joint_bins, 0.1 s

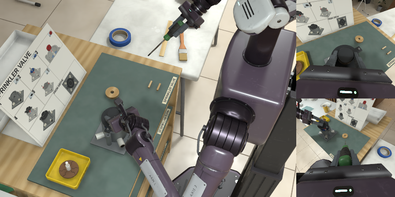R joints 120 124 -119 127 -58 17 -127, 384 -339 272, 54 55 -64, 71 -70 -1, 29. L joints 6 39 -36 117 -24 -42 -134, 489 55 149, 63 -43 -64, -57 -82 0, 51. Torso joints 818. Base. Camera 91 801 1434, 19 -55 -81, -94 -35 1

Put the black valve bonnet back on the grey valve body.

128 128 128 128 128 128 128 1 127 128 126 125 133 130 125 95 128 128 128 128
